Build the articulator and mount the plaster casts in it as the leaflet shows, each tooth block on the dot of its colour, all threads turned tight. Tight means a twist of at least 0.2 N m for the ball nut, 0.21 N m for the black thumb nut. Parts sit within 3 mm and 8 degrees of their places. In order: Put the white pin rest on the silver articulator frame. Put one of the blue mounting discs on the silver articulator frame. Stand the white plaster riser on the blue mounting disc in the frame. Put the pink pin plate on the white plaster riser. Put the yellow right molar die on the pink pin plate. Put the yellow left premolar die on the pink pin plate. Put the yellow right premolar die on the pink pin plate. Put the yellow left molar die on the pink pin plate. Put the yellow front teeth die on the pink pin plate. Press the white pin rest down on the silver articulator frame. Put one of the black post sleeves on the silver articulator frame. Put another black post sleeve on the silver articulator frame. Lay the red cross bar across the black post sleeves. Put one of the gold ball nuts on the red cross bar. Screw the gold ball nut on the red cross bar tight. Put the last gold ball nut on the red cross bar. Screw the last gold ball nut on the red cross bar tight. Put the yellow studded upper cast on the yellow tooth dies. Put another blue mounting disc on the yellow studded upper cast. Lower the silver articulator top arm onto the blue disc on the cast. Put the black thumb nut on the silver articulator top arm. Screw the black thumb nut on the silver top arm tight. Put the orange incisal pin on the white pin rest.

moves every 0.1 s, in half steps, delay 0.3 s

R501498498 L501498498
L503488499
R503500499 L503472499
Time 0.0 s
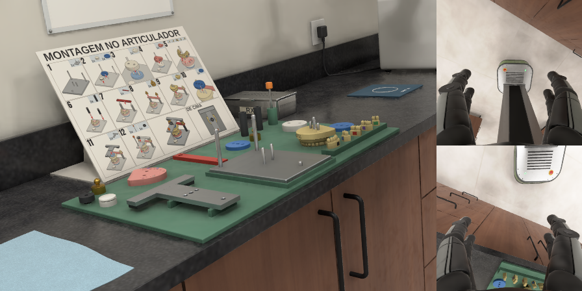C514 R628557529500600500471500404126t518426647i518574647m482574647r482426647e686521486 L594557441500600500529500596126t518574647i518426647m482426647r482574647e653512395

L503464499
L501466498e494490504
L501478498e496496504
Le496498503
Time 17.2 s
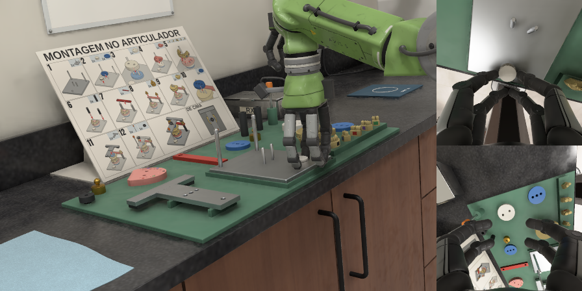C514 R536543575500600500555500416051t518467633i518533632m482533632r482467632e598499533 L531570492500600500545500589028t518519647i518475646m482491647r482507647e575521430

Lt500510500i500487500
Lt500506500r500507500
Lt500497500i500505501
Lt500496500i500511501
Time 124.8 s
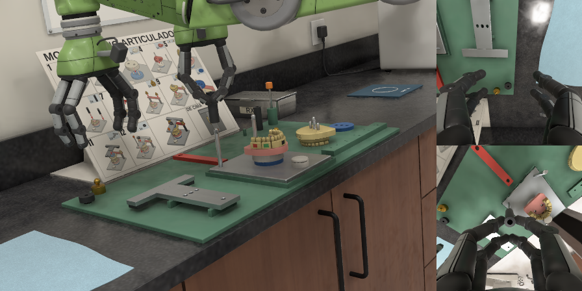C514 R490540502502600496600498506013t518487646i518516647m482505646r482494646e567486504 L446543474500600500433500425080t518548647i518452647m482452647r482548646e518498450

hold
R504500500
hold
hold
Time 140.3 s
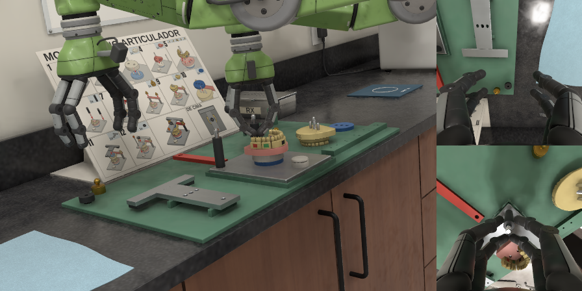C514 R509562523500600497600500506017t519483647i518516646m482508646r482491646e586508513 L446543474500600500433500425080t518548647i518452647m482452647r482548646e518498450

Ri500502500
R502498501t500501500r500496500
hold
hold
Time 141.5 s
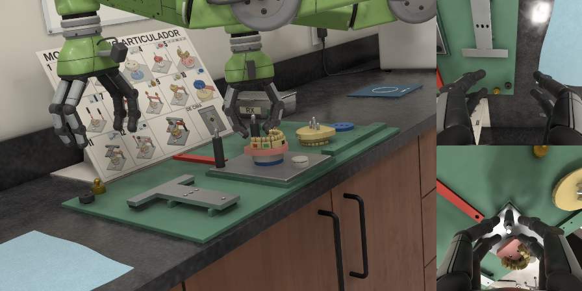C514 R509561523500600497600501506029t519477647i518523646m482523646r482477646e586508513 L446543474500600500433500425084t518550647i518450647m482450647r482550647e518498450

Lt500510498
Lt500505499i500496499m500496499r500504499
hold
Lt500501500
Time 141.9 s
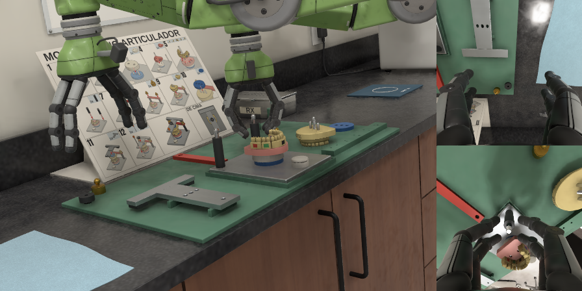C514 R509561523500600497600501506029t519477647i518523646m482523646r482477646e586508513 L446543474500600500433500425126t518573647i518427647m482426647r482573647e518498450

R504490500 L505500503t500489500i500505500m500506500r500495500
R504476500 L509502509t500487500i500511500m500511500r500489500
R504458500 L513504515i500512500m500512500r500488500
R504446500 L514506521t500493499i500511499m500511499r500489499
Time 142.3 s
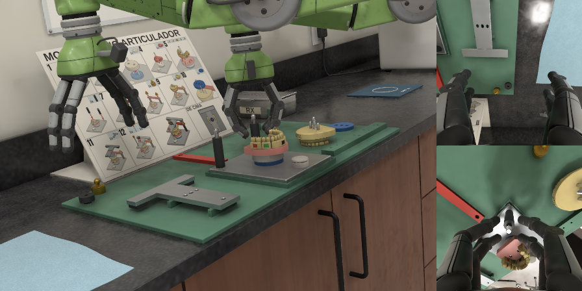C514 R509561523500600497600501506029t519477647i518523646m482523646r482477646e586508513 L446543475500600500433500425126t518572647i518427647m482427647r482572647e518499450

R507440508500498500500t500498500i500502500m500502500r500498500 L518510527t500494500i500511500m500511500r500489500
R513444520500494500500 L523512534t500495500i500511500m500511500r500489500
R524454541500488500500i500502500 L527516540t500495500i500512500m500512500r500488500
R538464566501480498500 L529518546t500494500i500511498m500512498r500489498
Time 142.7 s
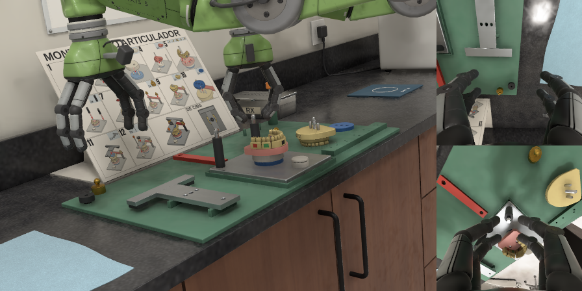C514 R510551524499600497600501507030t519477647i518523646m482523646r482477646e585504513 L448545479500600500433500425100t518559646i518442647m482442647r482557647e520500452

R550474583501476498500 L530518548t500492500i500512494m500512493r500488493
R555486592503474499500 L531518549t500492500i500512488m500513487r500488487
R554494594503472499500 L530518547t500491498i500513486m500512486r500488486
R554496594503472499500 L530520547t500491494i500511489m500511490r500489490
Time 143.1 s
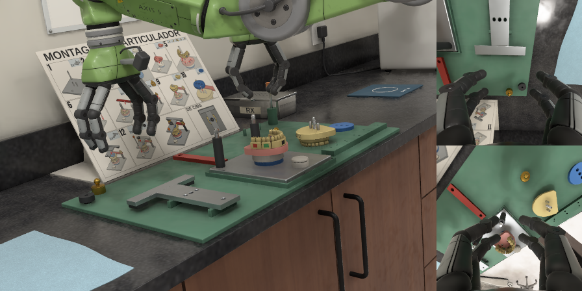C514 R516543536499600498598501519033t519476647i518525646m482525646r482476646e589500518 L454549488500600500433500425079t518551647i518457645m482457645r482543645e523503456

R555498592503472499500 L530520547t500491491i500510495m500510496r500489496
R554500589503472499500 L530520548t500490488i500508499m500508499r500492499
R548498582500474500500 L530520547t500489490i500505500
R541498570500480500500 L529518546t500490493
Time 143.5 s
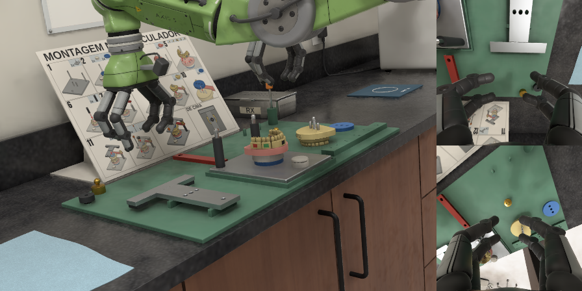C514 R526542554500600499593501536033t519476647i518525646m482525646r482475646e594499523 L459553497500600500433500425055t518541643i518470631m482471631r482530631e525505459

R531498554503484499500 L530520548t500492497
R521498535503490499500 L528518547t500503502i500504499m500503499r500497499
R513500518502494501500 L529520546t500495497i500512495m500512495r500488495
R508500506 L529520546t500498498i500502499m500501499r500498499
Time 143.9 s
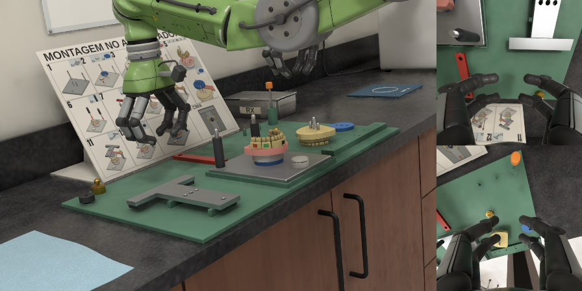C514 R536542571500600499585501553033t519476647i518525646m482525646r482475646e600497531 L465558508500600500433500425035t518527631i518476631m482477631r482523631e528508464

L530520547t500495498i500497501m500497501r500503501
Re496490503 L530518544e504504513
L526516542t500499501
L525516539
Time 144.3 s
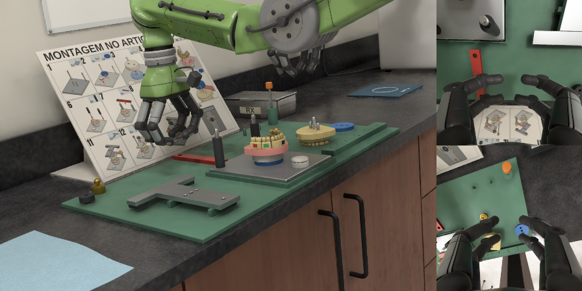C514 R537542574499600500583501555033t519476647i518525646m482525646r482475646e601497531 L471563519500600500433500425027t518524630i518481629m482481629r482519629e530509469

L522514536
L521512530
L517508524
L513508515
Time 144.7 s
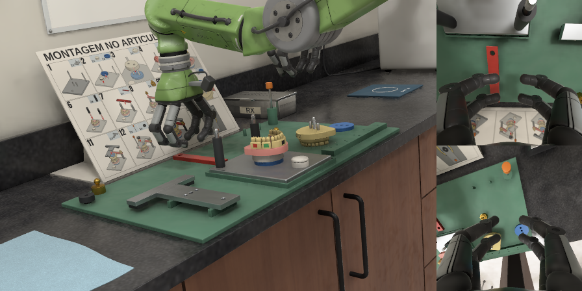C514 R537542574499600500583500555033t519476647i518525646m482525646r482475646e601496531 L476567527500600500433500425030t518523631i518477631m482478630r482523631e532509473

L510504512
L508504511
L507502508
hold
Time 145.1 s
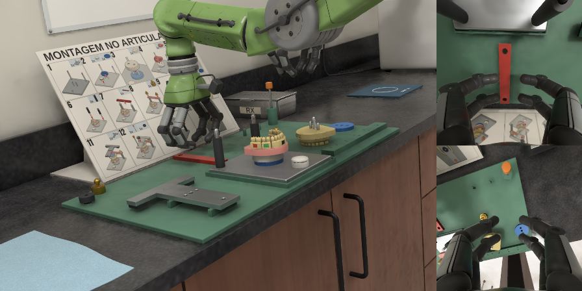C514 R537542574499600500583500555033t519476647i518525646m482525646r482475646e601496531 L478569531500600500433500425030t518523631i518477631m482478630r482523631e532509475

hold
hold
hold
hold
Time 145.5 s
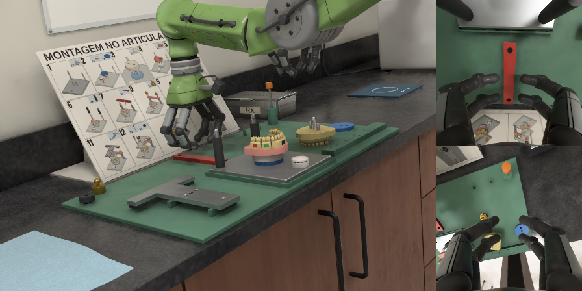C514 R537542574499600500583500555033t519476647i518525646m482525646r482475646e601496531 L479569533500600500433500425030t518523631i518477631m482478631r482523631e532509476

hold
hold
R499498497 L500498496
hold
R501500498
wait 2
L504510500
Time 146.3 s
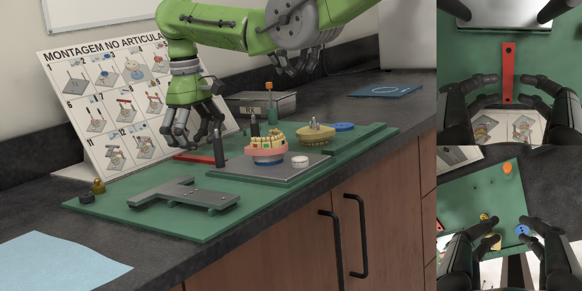C514 R537542574499600500583500555033t519476647i518525646m482525646r482475646e600496531 L479569532500600500433500425030t518523631i518477631m482478631r482523631e532509476

L506522501
L507530499
L503530499
L501528498
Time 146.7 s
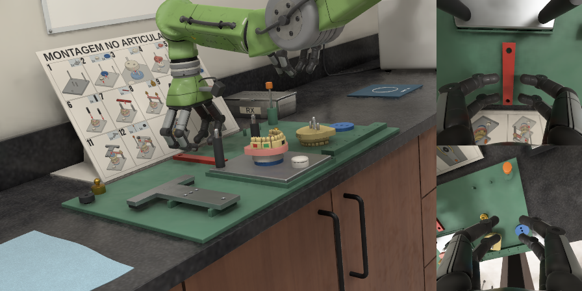C514 R537542574499600500583500555033t519476647i518525646m482525646r482475646e600496531 L479571533500600500433500425030t518523631i518477631m482478631r482523631e532509476

L501522498
L504512497
L504504497
hold
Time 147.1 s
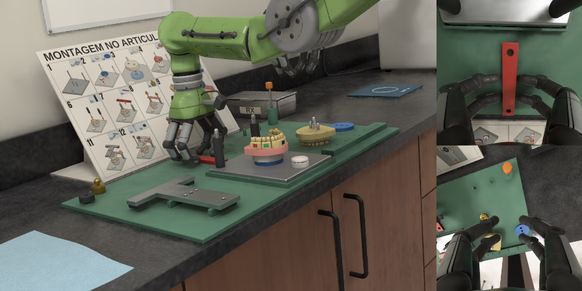C514 R537542574499600500583500555033t519476647i518525646m482525646r482475646e600496531 L479578533500600500433500425030t518523631i518477630m482478630r482523630e532510476

Lt500496500i500502500m500502500r500498500
Lt500493500i500505500m500505500r500495500
Lt500494500
Lm500505500r500495500
Lt500498500i500504500m500505500r500495500
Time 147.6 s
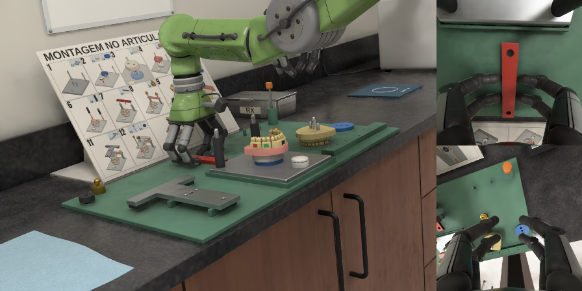C514 R537542574499600500583500555033t519476647i518525646m482525646r482475646e600496531 L479578533499600500433500425029t518523630i518478630m482478630r482523630e532510476

Lt500503500i500505500m500502500r500495500
Lt500502500i500501500r500499500
Lt500499499i500504498m500504498r500496498
L504504497498500499500t500497498i500505497m500506497r500494497
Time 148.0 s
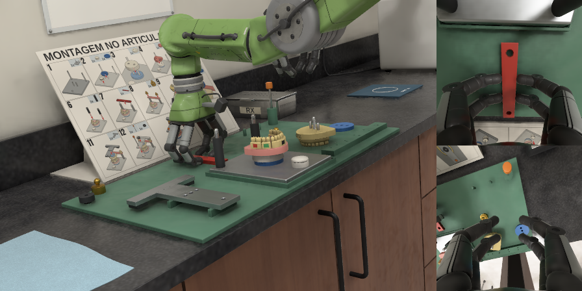C514 R537542574499600500583500555033t519476647i518525646m482525646r482475646e600496531 L479578533499600500433500425020t518518630i518482630m482482631r482518631e532510476

hold
hold
hold
L504484497
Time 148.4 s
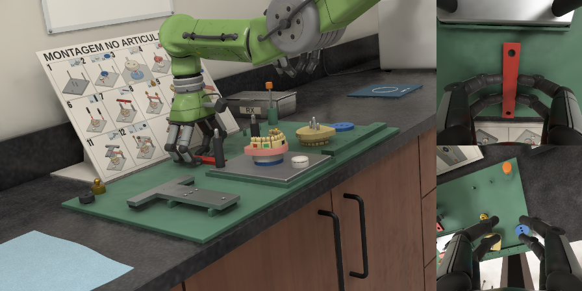C514 R537542574499600500583500555033t519476647i518525646m482525646r482475646e600496531 L479578533499600500434500425019t518518630i518484629m482483630r482517630e532510476

L504466496500502500500
L508446493500514500500
L518438487500530500500
L525426481500548500500
L531420478498560499500
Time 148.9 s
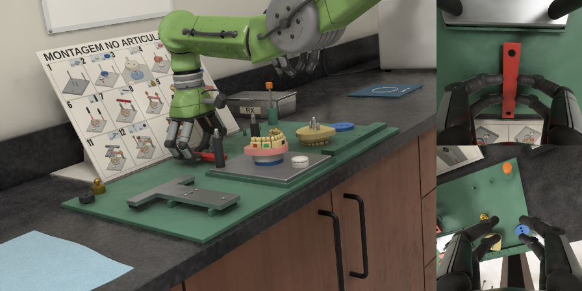C514 R537542574499600500583500555033t519476647i518525646m482525646r482475646e600496531 L480574533499600500432500426019t518518629i518484629m482483630r482517630e533510475

L531420478498564499500
L532430476498566499500i500503499
L534454477498568499500
L534476477498568499500
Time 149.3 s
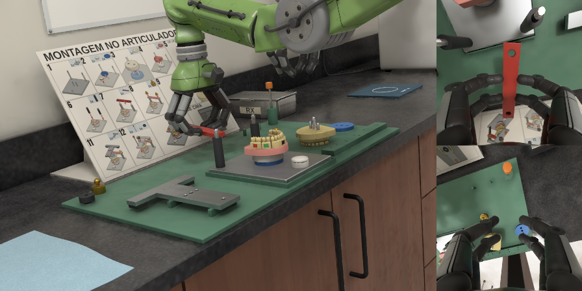C514 R537542574499600500583500555033t519476647i518525646m482525646r482475646e600496531 L485558529499600501411499455019t518518629i518484629m482483630r482517630e537509472

L532492476498566499500t500498500
L532498476499566497500
L532506476498566499500
L532510476498564499500t500498499
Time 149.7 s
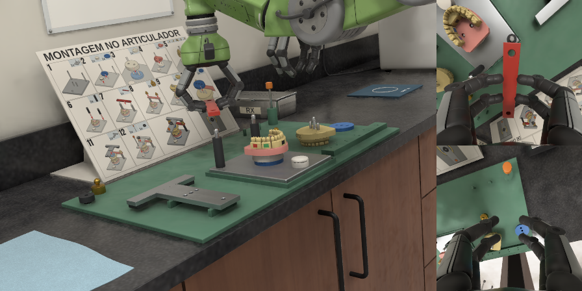C514 R537542574499600500583500555033t519476647i518525646m482525646r482475646e600496531 L491550524499600501400499502019t518518629i518484629m482483630r482517630e543507467

L529512479500556500500
L521512484500546500500
L515510487498532499500
L511506492498520499500
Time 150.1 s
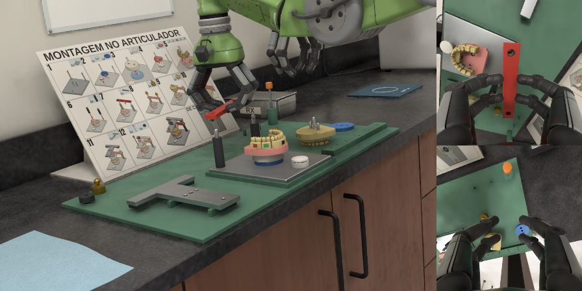C514 R537542574499600500583500555033t519476647i518525646m482525646r482475646e600496531 L497551520499600501409499542019t518518630i518484629m482483630r482517630e547508463

L507502495
hold
hold
hold
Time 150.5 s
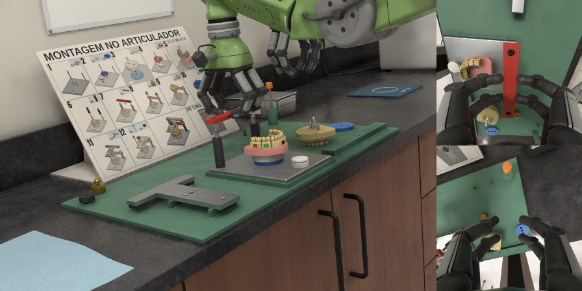C514 R537542574499600500583500555033t519476647i518525646m482525646r482475646e600496531 L500554517500600500424499565019t518518630i518484629m482483630r482517630e550509460

hold
L503506499
L503514499500502500500
L503516499
L501512498
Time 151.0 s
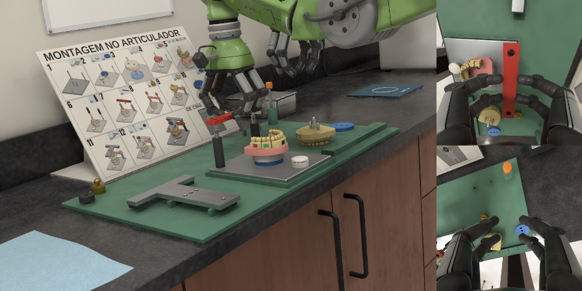C514 R537542574499600500583500555033t519476647i518525646m482525646r482475646e600496531 L500554517500600500424500565019t518518630i518484629m482483630r482517630e550509460

L501508498
hold
hold
hold
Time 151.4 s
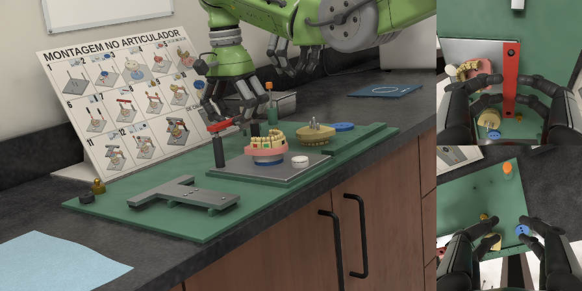C514 R537542574499600500583500555033t519476647i518525646m482525646r482475646e600496531 L500557517500600500424500565019t518518630i518484629m482483630r482517630e550511459

L503506499
L503514499
L501516498
L501516498i500503499m500504499r500496498
Lt500500501i500501500m500501500r500499500
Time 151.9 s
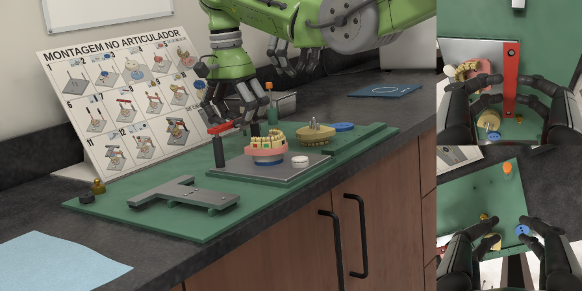C514 R537542574499600500583500555033t519476647i518525646m482525646r482475646e600496531 L500559517500600500424500565018t518518629i518484629m482483630r482517630e550511459

Lt500501501i500500501m500500501r500501501
Lt500502500i500499500m500499500r500502501
Lt500502500i500498500m500498500r500502501
Lt500503500i500497500m500497500r500503500
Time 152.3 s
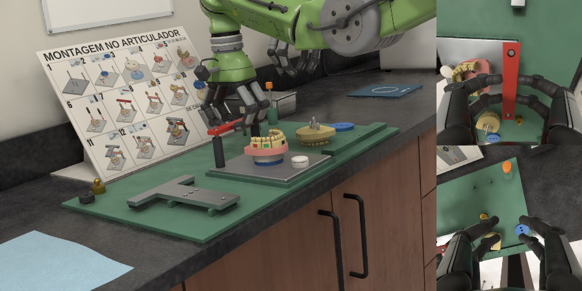C514 R537542574499600500583501555033t519476647i518525646m482525646r482475646e600496531 L500560517500600500424499565019t518518630i518483629m482483629r482518629e550512459

Lt500503500i500497500m500497500
hold
Lt500501500i500498500m500498500
Li500498501r500501501
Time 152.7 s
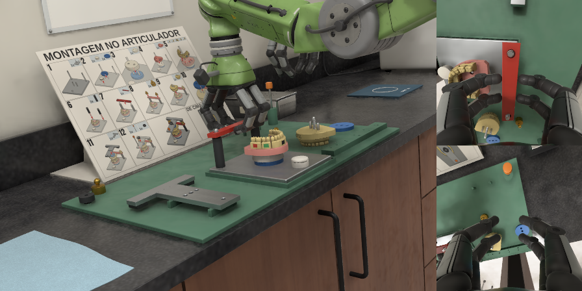C514 R537542574499600500583500555033t519476647i518525646m482525646r482475646e600496531 L500561517500600500424500565025t518522630i518480630m482480630r482520630e550512459

Lt500500501m500499501
hold
Lr500501500
hold
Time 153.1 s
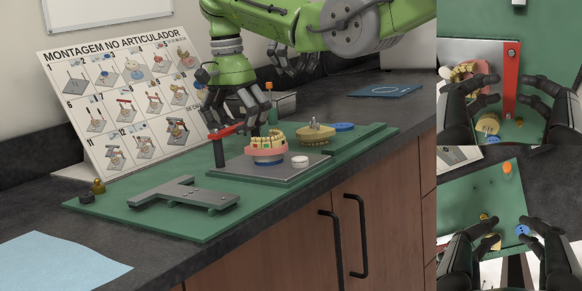C514 R537542574499600500583500555033t519476647i518525646m482525646r482475646e600496531 L500561517500600500424500565028t518523630i518478630m482478630r482522631e550512459

hold
R496508489 L503484499
R489522477 L501466498
R479540461 L496446494
R471552450 L492434489500502500500
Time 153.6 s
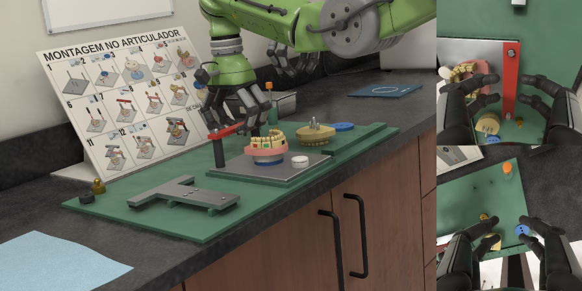C514 R537543573499600500583501555033t519476647i518525646m482525646r482475646e600497531 L500560517500600500424500565029t518523631i518478630m482478631r482523631e550512459

R467560441 L482420482500506500500
R466562438 L469414473500510500500
R470556445 L451426460500514500500
R476544454 L435446447498518499500
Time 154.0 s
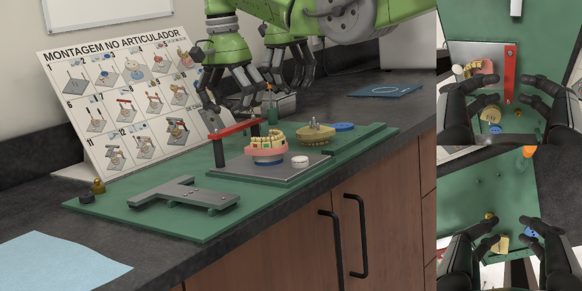C514 R531553564500600500583500555033t519476647i518525646m482525646r482475646e598502527 L498547515499600501425499567029t518523631i518478630m482478631r482523631e549505459

R485530468 L426468438498522499500
R490520479 L421486434500524500500
L419496433500524500500
R502502496500500500500 L419498430499524502500
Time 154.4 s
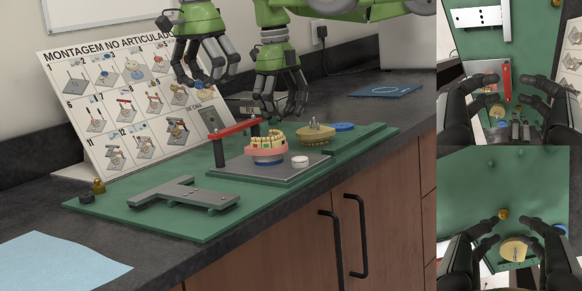C514 R525563554500600500583500555033t519476647i518525646m482525646r482475646e596507523 L485535505500600500435500576029t518523631i518478630m482478631r482523631e542495458

L419498433499524502500
L419500433499524502500
R502498501 L421506434499524502500
L426514438501522503500
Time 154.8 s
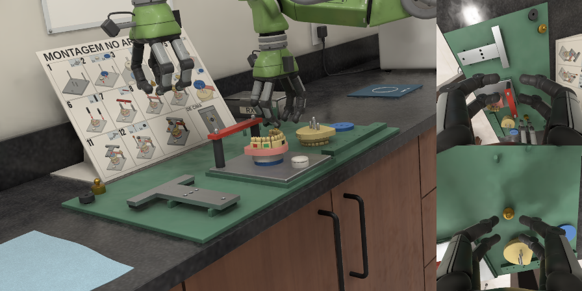C514 R524565553500600500583500555033t519476647i518525646m482525646r482475646e596507523 L469535493501600500447500585029t518523631i518478630m482478631r482523631e535492455

L438522449501518503500
L453528461501514503500
L470524474500510504500
L485518486498506504500
